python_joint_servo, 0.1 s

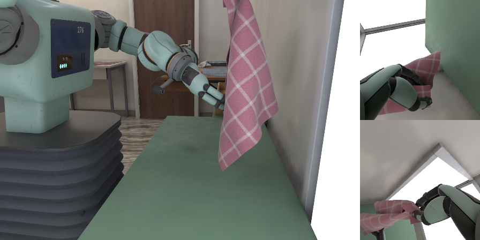R joints 139 51 -99 93 143 -126 157, 505 -129 372, 0 0 -100, 63 -77 0, 0, tips 12 35 103, 18 47 105, 3 47 105. L joints 75 22 -66 113 42 -100 37, 495 -79 155, 78 25 -57, -30 95 0, 25, tips 13 -20 104, 18 -58 105, 4 -59 105. Torso joints 223. Base. Camera 489 -668 297, -15 95 -29, 99 15 -1
right.servo_j([2.425, 0.888, -1.735, 1.631, 2.496, -2.207, 2.734])
right.gripper.move(0.000)
right.move_thumb(0.012, 0.035, 0.103)
right.move_index(0.018, 0.047, 0.105)
right.move_middle(0.003, 0.047, 0.105)
left.servo_j([1.316, 0.388, -1.154, 1.973, 0.734, -1.737, 0.645])
left.gripper.move(0.025)
left.move_thumb(0.013, -0.020, 0.104)
left.move_index(0.018, -0.058, 0.105)
left.move_middle(0.004, -0.059, 0.105)
torso.move(0.223)
base.move(0.000, 0.000, 0.000)

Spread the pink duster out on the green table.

right.move_thumb(0.014, 0.046, 0.099)
right.move_index(0.017, 0.037, 0.101)
right.move_middle(0.004, 0.044, 0.103)
left.servo_j([1.319, 0.398, -1.152, 1.965, 0.732, -1.716, 0.633])
left.gripper.move(0.022)
left.move_thumb(0.013, -0.021, 0.104)
left.move_index(0.018, -0.057, 0.105)
left.move_middle(0.004, -0.058, 0.105)
